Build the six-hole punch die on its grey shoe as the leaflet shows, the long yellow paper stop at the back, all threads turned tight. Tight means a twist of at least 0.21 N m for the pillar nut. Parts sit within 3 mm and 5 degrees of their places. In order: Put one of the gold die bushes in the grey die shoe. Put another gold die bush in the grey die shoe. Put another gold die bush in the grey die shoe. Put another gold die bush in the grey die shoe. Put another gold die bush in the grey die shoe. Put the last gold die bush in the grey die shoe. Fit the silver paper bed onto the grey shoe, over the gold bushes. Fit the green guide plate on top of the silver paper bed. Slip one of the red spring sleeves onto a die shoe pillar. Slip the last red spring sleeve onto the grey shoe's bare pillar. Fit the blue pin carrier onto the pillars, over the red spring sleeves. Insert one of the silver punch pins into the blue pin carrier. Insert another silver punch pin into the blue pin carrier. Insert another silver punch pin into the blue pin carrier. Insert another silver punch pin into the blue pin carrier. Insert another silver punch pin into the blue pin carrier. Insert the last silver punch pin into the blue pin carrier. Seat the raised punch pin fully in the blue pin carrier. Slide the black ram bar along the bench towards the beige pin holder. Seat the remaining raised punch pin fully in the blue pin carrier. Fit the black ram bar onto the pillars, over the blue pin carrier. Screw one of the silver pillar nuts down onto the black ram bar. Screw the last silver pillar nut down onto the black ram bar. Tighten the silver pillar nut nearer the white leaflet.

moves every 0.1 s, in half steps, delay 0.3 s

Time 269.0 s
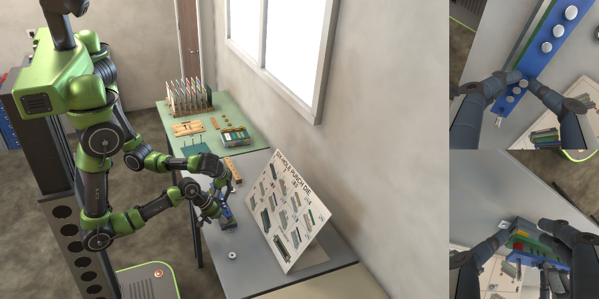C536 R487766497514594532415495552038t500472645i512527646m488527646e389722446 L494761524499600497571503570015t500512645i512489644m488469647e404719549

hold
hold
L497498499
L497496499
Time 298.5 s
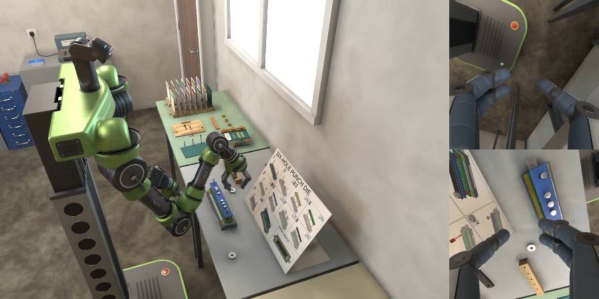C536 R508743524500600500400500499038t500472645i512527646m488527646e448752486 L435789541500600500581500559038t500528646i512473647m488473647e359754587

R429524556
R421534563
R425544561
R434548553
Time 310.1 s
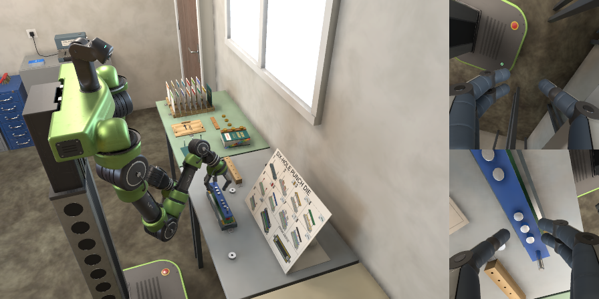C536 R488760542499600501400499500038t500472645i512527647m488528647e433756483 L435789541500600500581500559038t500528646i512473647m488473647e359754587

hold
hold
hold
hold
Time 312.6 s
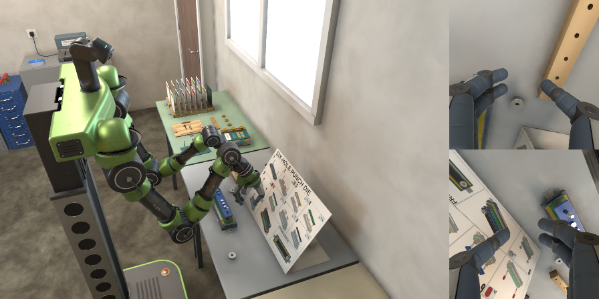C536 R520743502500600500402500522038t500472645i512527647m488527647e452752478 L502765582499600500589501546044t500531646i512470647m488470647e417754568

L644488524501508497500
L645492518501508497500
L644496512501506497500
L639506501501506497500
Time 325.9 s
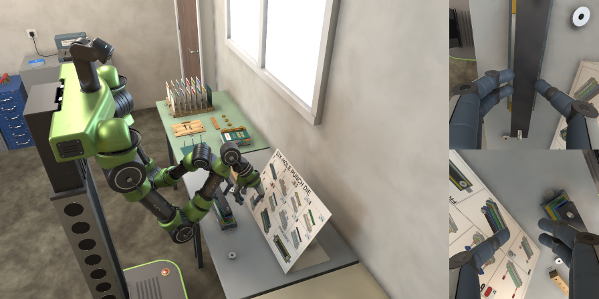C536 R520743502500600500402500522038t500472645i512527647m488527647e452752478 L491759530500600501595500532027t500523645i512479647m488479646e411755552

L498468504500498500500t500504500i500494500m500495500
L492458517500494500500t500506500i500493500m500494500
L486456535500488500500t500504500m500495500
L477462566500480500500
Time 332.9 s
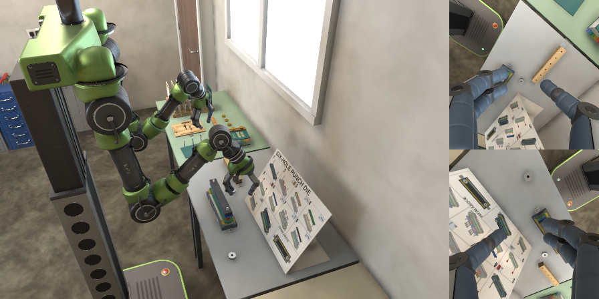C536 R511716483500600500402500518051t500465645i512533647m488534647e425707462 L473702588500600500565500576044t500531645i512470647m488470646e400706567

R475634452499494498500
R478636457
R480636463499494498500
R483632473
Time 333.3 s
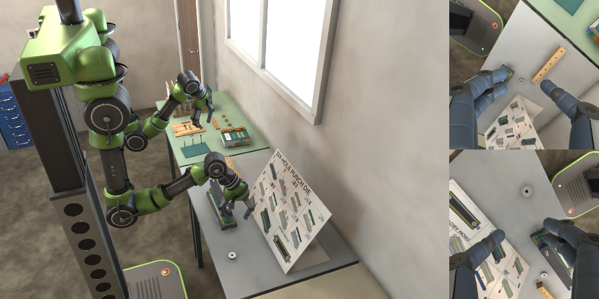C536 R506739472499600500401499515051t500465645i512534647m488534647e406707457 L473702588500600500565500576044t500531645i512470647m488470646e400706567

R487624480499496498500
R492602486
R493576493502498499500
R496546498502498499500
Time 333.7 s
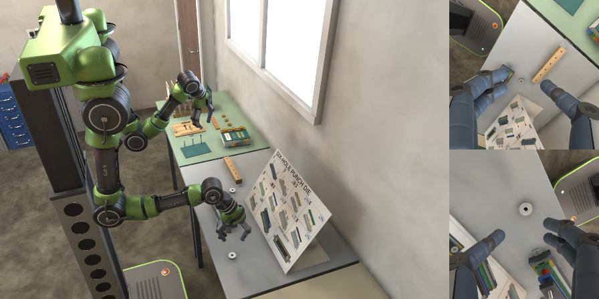C536 R503761467500600500401500512051t500465645i512534647m488534647e400706458 L473702588500600500565500576044t500531645i512470647m488470646e400706567

hold
hold
hold
hold
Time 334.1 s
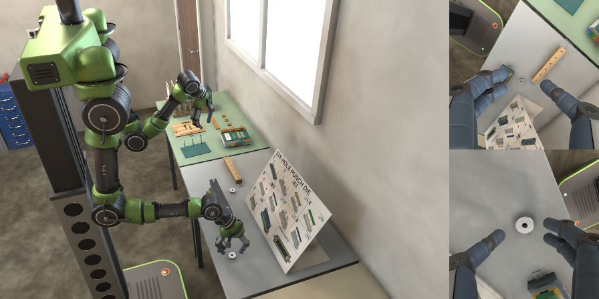C536 R503773466500600500401500511051t500465645i512534647m488534647e400706458 L473702588500600500565500576044t500531645i512470647m488470646e400706567

R500508500t500504500i500496500m500496500
R500516500t500505500i500495500m500495500
R500522500t500505500m500495500
R500522500t500505500i500495500m500495500
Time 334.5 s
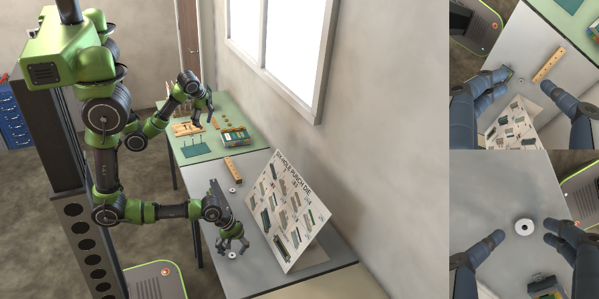C536 R503774466500600500401500511051t500465645i512533647m488534647e400706458 L473702588500600500565500576044t500531645i512470647m488470646e400706567

R498518501t500503500i500498500m500497500
R498512501t500506499i500495499m500495499
R497508499t500502500i500499500m500498500
R497504499t500501500i500499500m500499500
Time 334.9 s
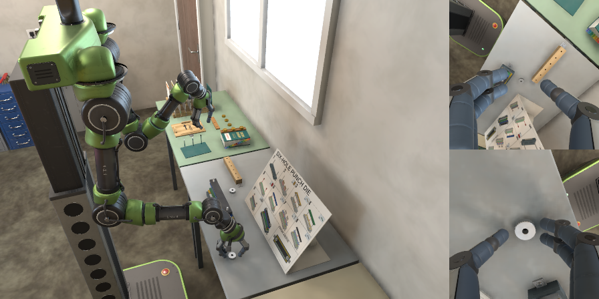C536 R503778466500600500401500511040t500471645i512528647m488528647e401706458 L473702588500600500565500576044t500531645i512470647m488470646e400706567

Rt500498500
Rt500499500
hold
hold
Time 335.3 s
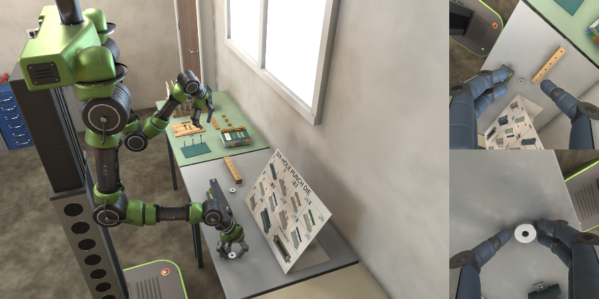C536 R503779466500600500401500511035t500473645i512526646m488526647e401706458 L473702588500600500565500576044t500531645i512470647m488470646e400706567

Rt500504500i500495500m500495500
hold
Rt500504500m500495500
Rt500504500i500495500m500495500
Rt500504500i500496500m500495500
Rt500504500i500496500m500495500
Rt500499500i500495500m500499500
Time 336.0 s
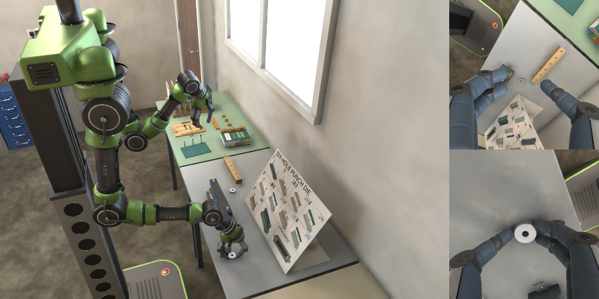C536 R503779466500600500401500511028t500477645i512522646m488521647e401706458 L473702588500600500565500576044t500531645i512470647m488470646e400706567

Rt500502499i500499499m500498499
Rt500506498i500497499m500495498
Rt500509497i500497498m500494498
Rt500507498i500497499m500496498
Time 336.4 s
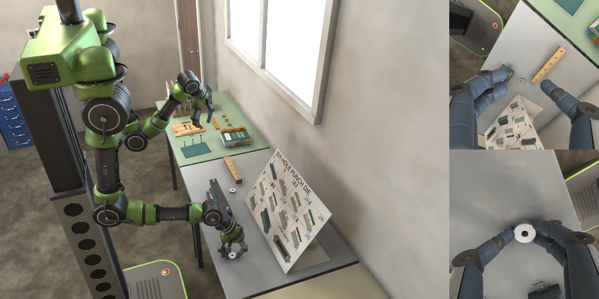C536 R503779466500600500401500511023t500479646i512519647m488519647e401706458 L473702588500600500565500576044t500531645i512470647m488470646e400706567

Ri500496499m500495499
hold
hold
R498478501m500494498
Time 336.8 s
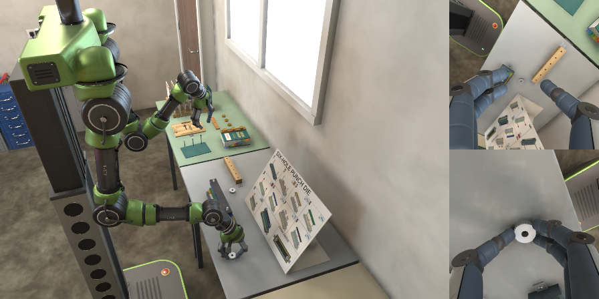C536 R503779466500600500401500511022t500480645i512519646m488518647e401706458 L473702588500600500565500576044t500531645i512470647m488470646e400706567

R498458504i500495499
R495430519500502500500
R495412538500504500500
R493404561500506500500t500507498i500494498m500493498
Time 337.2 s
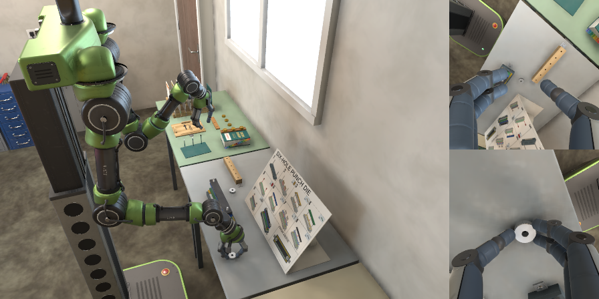C536 R503778466500600500401500511022t500480645i512519646m488519647e401706458 L473702588500600500565500576044t500531645i512470647m488470646e400706567

R490404582500506500500t500508498
R487412597500508500500
R488422609500508500500
R487434616500508500500
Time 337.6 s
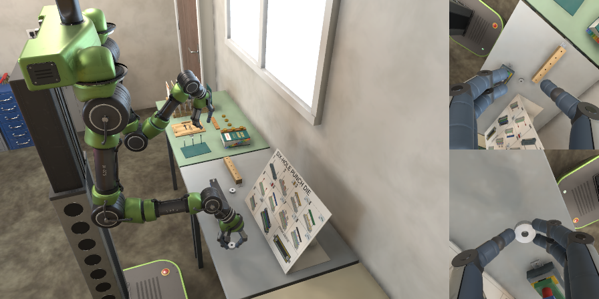C536 R502766471500600500401500512022t500480645i512519647m488518647e400706456 L473702588500600500565500576044t500531645i512470647m488470646e400706567

R487446619500506500500
R487462612500506500500
R487478597
R489498573501504502500
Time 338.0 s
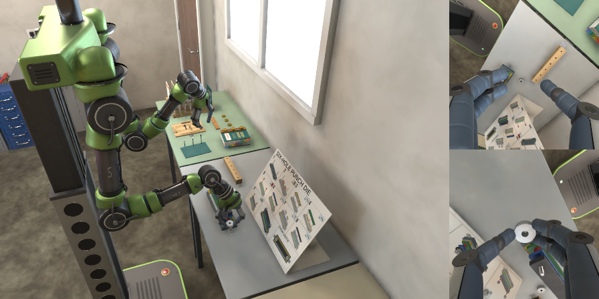C536 R501752490500600499401500517021t500480645i512518646m488518647e408707454 L473702588500600500565500576044t500531645i512470647m488470646e400706567

R492510547
R495512526
hold
hold
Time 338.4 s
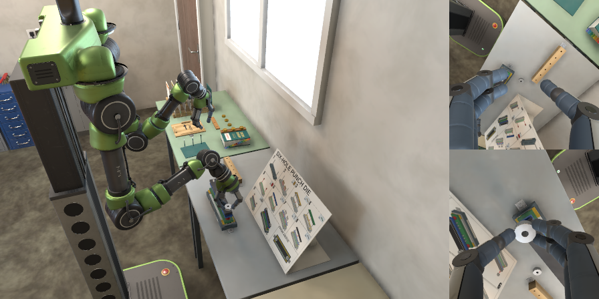C536 R499749505500600499402500519021t500480645i512518646m488518647e414707457 L473702588500600500565500576044t500531645i512470647m488470646e400706567

R497500499502500499500
hold
hold
hold
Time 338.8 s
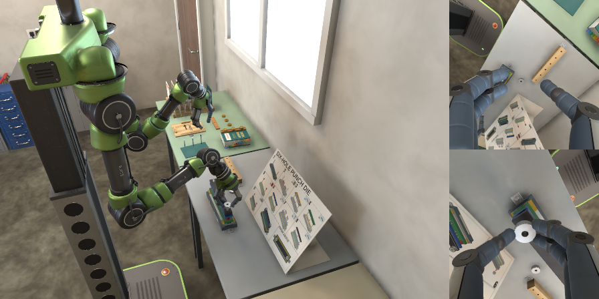C536 R499751507500600500402500520021t500480645i512518646m488518647e415707457 L473702588500600500565500576044t500531645i512470647m488470646e400706567

R499502498
R499506498501500502500
R499510498
R497512499
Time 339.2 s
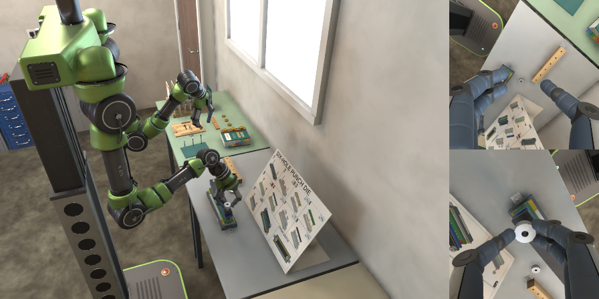C536 R499751507500600500402500520021t500480645i512518646m488518647e415707457 L473702588500600500565500576044t500531645i512470647m488470646e400706567

R498514501
R497514499
R497512499
R497508499
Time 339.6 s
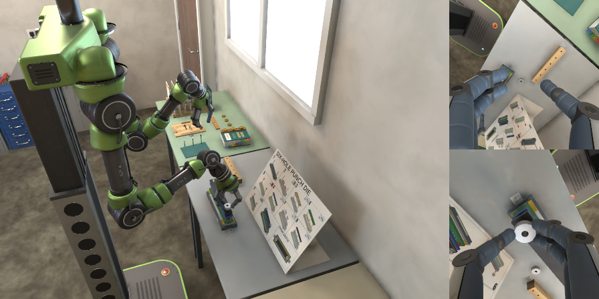C536 R499753507499600501402499520021t500480645i512518646m488518647e415707457 L473702588500600500565500576044t500531645i512470647m488470646e400706567

hold
hold
R499500498
hold
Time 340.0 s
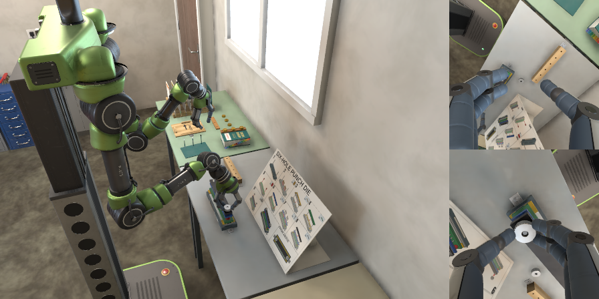C536 R499755507499600501402499520021t500480645i512518646m488518647e414707457 L473702588500600500565500576044t500531645i512470647m488470646e400706567

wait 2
Rt500505498i500495498m500495498
R498498504t500502499i500498499m500498499
R491500524t500499500i500501500m500501500
R482502544499500498500t500498500i500502500m500502500
R470502547t500497500i500504500m500504500
R461500531t500497500i500505500m500505500
R474498504t500496500i500505500m500506500
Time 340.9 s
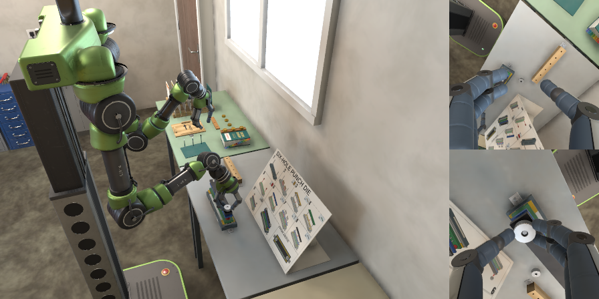C536 R499755508500600500402499520024t500477645i512519646m488518646e416707457 L473702587500600500565500576044t500531645i512470647m488470646e400706567

R493498481t500496500i500504500
R507500465t500497500
R507500458t500498500
R496502455
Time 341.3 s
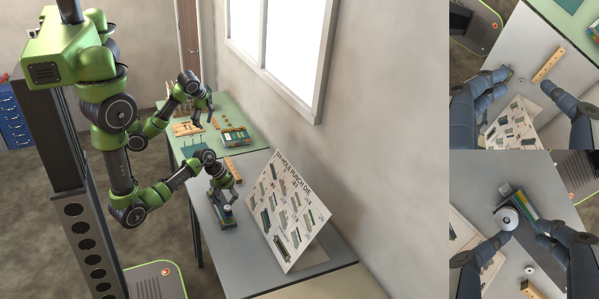C536 R494755513500600500402500520032t500474645i512524646m488523647e415707457 L473702588500600500565500576044t500531645i512470647m488470646e400706567

R485500457t500503499
R473500460t500506499
R461500468t500508499
R448500488t500509499
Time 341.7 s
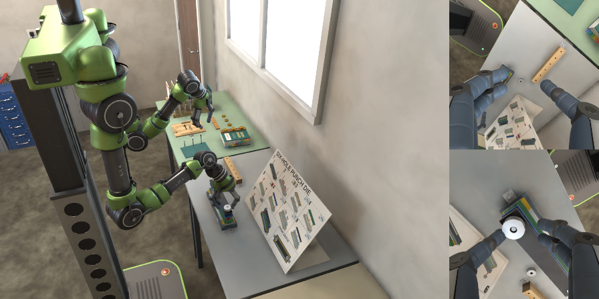C536 R496755509500600500402500519042t500467646i512526646m488526647e413707455 L473702588500600500565500576044t500531645i512470647m488470646e400706567

R441500511t500509499
R459500547t500508499
R488500571t500503499
R526500564t500499500
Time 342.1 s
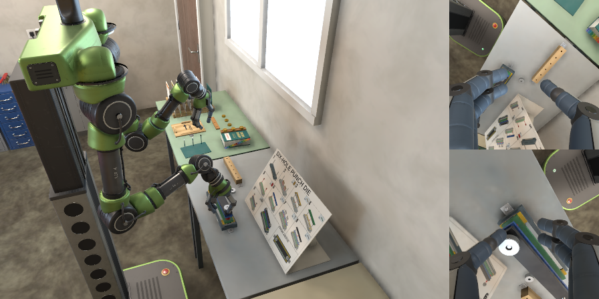C536 R491755503500600500402500520040t500468646i512526646m488526647e408706451 L473702587500600500566500576044t500531645i512470647m488470646e400706567

R549498538
R552498503t500497501
R542498476
R526500463t500495501
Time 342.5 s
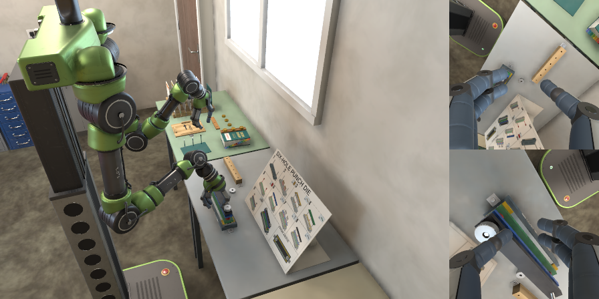C536 R487755512500600500402500520033t500476645i512526646m488526647e412707452 L473702588500600500565500576044t500531645i512470647m488470646e400706567

R512500455t500495501
R497502450t500497501
R485502453
R472500459t500505500
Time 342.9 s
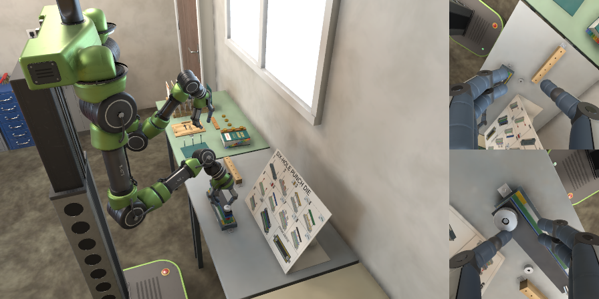C536 R495755512500600501402500519037t500471646i512526646m488526647e414707456 L473702588500600500565500576044t500531645i512470647m488470646e400706567

R460500466t500507499
R447500486t500509498
R439500512t500509498
R459500547t500508498
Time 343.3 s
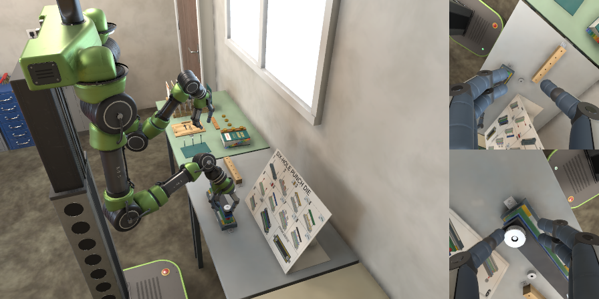C536 R494755505500600500402500520043t500466647i512526646m488526647e411707453 L473702587500600500566500576044t500531645i512470647m488470646e400706567

R486500572
R525500562t500500501
R548500536t500497501
R550498502
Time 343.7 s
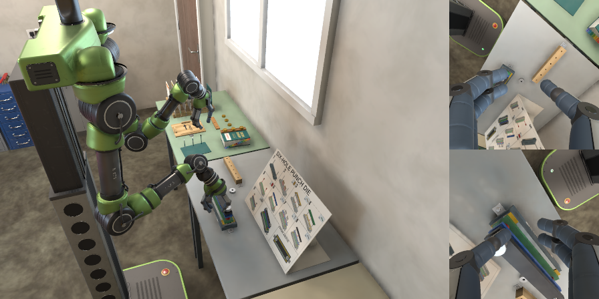C536 R486755506500600500402500520034t500475645i512526646m488526647e408706449 L473702587500600500565500576044t500531645i512470647m488470646e400706567

R540498477
R527500460t500495501
R514500454t500494501
R497502450
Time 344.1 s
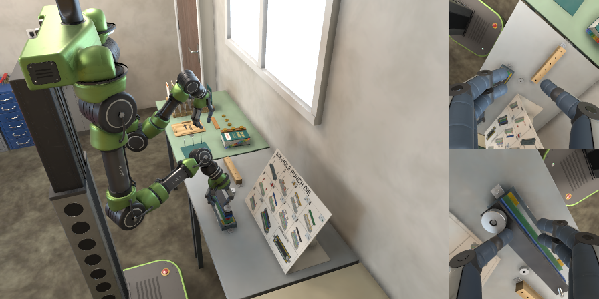C536 R492755514500600500402500520032t500477645i512526646m488526647e414707456 L473702588500600500565500576044t500531645i512470647m488470646e400706567

R483502454
R470500460t500504499
R460500466t500507499
R447500486t500508498
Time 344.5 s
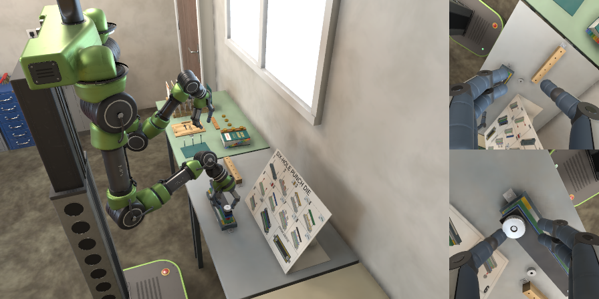C536 R496755508500600500402500519042t500467646i512526646m488526647e412707454 L473702588500600500565500576044t500531645i512470647m488470646e400706567

R438500510t500509498
R457500548t500508498
R486500572
R525500562t500501500
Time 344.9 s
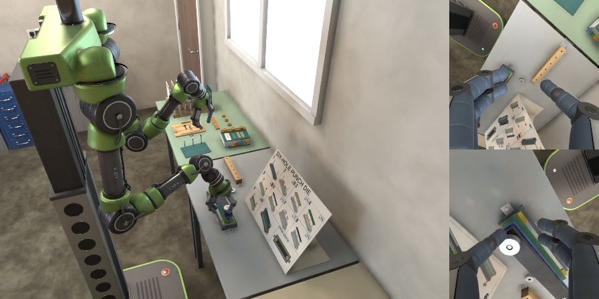C536 R490755503500600500402500520039t500470646i512526646m488526647e407706449 L473702587500600500566500576044t500531645i512470647m488470646e400706567

R548500536t500498501
R550498502t500497501
R540498477t500496501
R525500461t500494502
